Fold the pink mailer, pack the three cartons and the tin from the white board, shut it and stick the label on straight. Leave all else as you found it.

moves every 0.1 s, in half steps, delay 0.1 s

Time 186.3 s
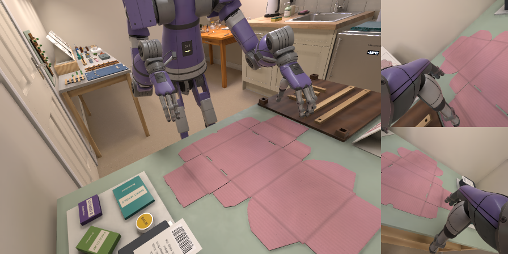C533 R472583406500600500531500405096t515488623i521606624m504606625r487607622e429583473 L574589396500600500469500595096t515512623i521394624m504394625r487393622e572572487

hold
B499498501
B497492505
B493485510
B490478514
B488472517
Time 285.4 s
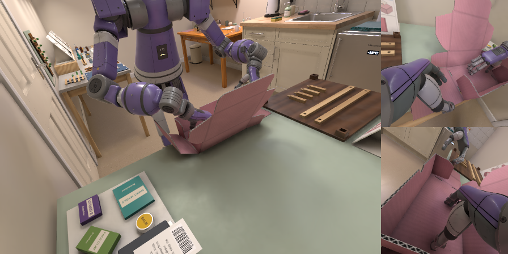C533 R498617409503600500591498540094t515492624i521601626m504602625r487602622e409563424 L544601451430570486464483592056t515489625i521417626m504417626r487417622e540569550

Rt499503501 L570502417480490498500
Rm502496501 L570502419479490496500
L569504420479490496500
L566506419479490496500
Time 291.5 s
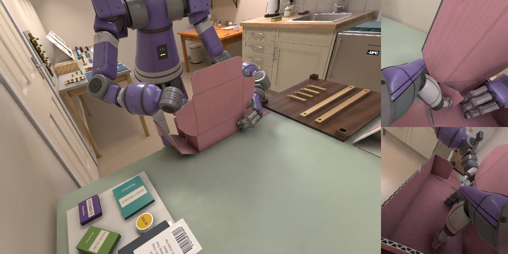C533 R498617409503600500591498542093t514493624i521601626m505601625r487602622e409563423 L533610412416547473464491593021t515476624i521441626m504440625r488442622e532579514

L499502503t500502500i500499500r500498500
L500504504t500502500i500498500m500498500r500498500
Rt502507502 L502504506t500503500i500498500m500498500r500497500
L508504508t500507500i500491499m500491500r500495499
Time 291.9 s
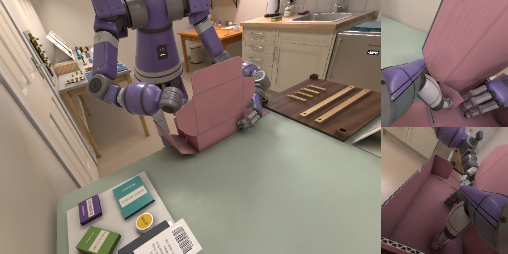C533 R498617409503600500591498542094t514492624i521601626m504601625r487602622e409563423 L533610413416547473464491593025t514478624i521438626m504438625r488439622e532580515

Rm497495502 L515502509t501513500i499482499m500488499r500482499
Rm497495501 L520500511t501513500i499483499m500484499
Rt502506501 L522500512t501506500i500492500m500491500r500489500
L529500518t500499500
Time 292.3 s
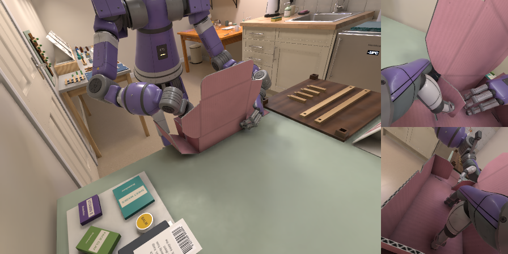C533 R498617409503600500591498542093t514493624i521601626m504601625r487602622e409563423 L535610415416547473465491593051t515490624i521422625m504426625r488424621e533579516

L541496526t500493500i500501500r500502500
L549488536500496496500t500488500i500504500m500502500r500505500
Rt503506502 L550480547502488484500t501484499i500507500m500504500
L541472552502482473500t501483498i500509499m500505499r500499500
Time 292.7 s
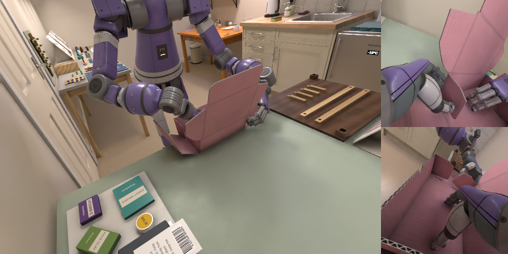C533 R498617409502600500591498542094t514492624i521601626m504601625r487602622e409563423 L543609421417548472463491593050t515486624i521420625m504422625r488423621e536578520

Rt503507502m498496502 L536468555500478470500t500504500i500499500m500499500
L530470546499480472500
L518482527500488485500
Rt503506501 L505496507500496496500i500499500
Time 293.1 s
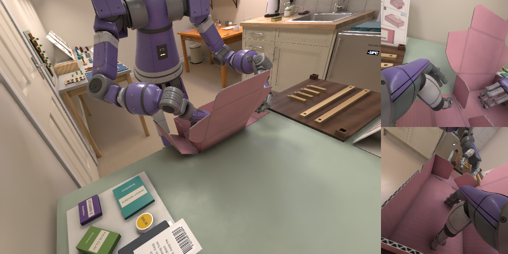C533 R498617410502600500591498542093t515493625i521601626m504601625r487602622e409563423 L551603431433564462449499586042t515480624i521423625m504423625r488422621e536576536

hold
L501502497
Rt503506501 L500502504497506497500
L495504519486518488500
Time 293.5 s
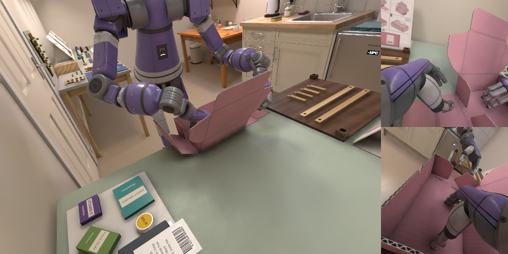C533 R498617409502600500591498542093t515493624i521601626m504601625r487602622e409562423 L552602432436565460448500585047t515484624i521422625m504422625r488422621e535576538

L491506536477528481500e488498524
L488506544471532477500
Rt503506502 L486506545470534475500
L488508544470534475500
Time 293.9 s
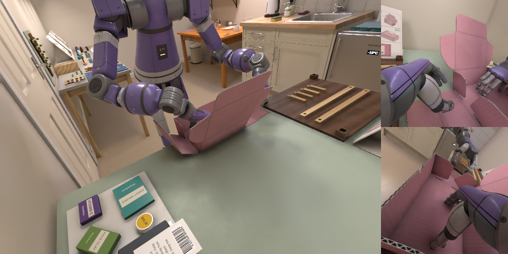C533 R498617409502600500591498542093t515493624i521601626m504601625r487602622e409562423 L550603439437568462464519592047t515484624i521422625m504422625r488422621e534576542

L486508545471536477500
Rm498496502 L486506545471536477500
L488506544470536475500
L488508544470534475500
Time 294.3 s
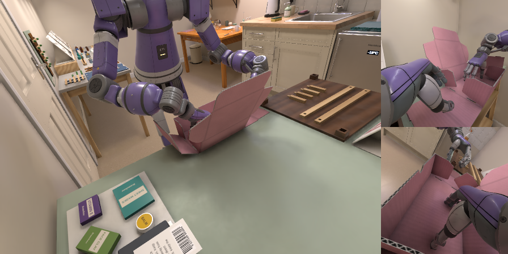C533 R498617409502600500591498542093t515493625i521601626m504601625r487602622e409562423 L547604449440570462493542590047t515484624i521422625m504422625r488422621e532575546

L488508544472534475500
L486508545473534477500
Rt503505501 L486506545473536477500
L489508546471536477500
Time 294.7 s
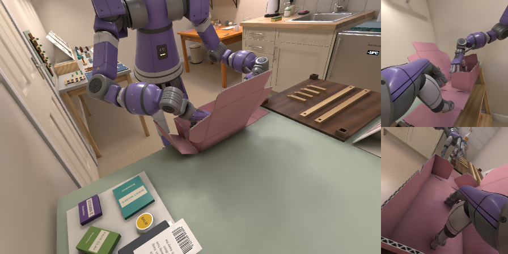C533 R498617409502600500591498542093t515493625i521601626m504601625r487602622e409562423 L544605459443573461523559577047t515484624i521422625m504422625r488422621e531575547

L490508543471536477500
Rt502505501 L489514541473532477500
L495528535479528481500
L505556524486518488500
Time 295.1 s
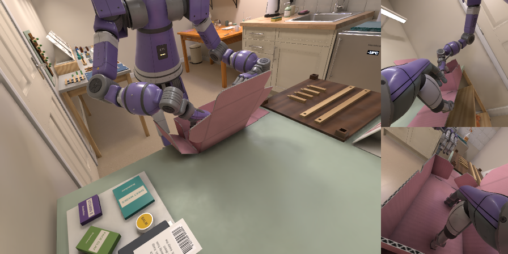C533 R498617409502600500591498542093t515493624i521601626m504601625r487602622e409562423 L541607468446574459550567555047t515484624i521422625m504422625r488422621e533574549

L518570506493510494500
L524554484
L527526467
Rt502504502m498497502 L526508459
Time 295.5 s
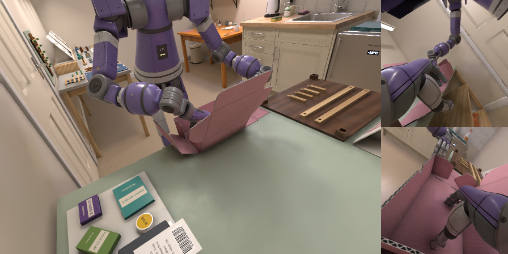C533 R498617409503600500591498542093t515493624i521601626m504601625r487602622e409562423 L544618470447574458558568545047t515484624i521422625m504422625r488422621e536575542

Rm498497501 L523494462
L514470477503500497500
L502450488504500494500
L492436492507500491500
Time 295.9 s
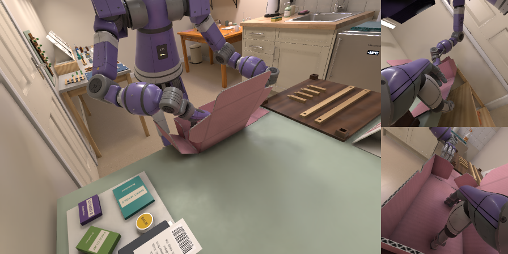C533 R498617409503600500591498542093t515493624i521601626m504601625r487602622e409562423 L548617463447575459559567545047t515484624i521422625m504422625r488422621e540574536

L485432489509500490500
L481430484509498490500t500499501
L481436484509498490500
L487460490506500493500
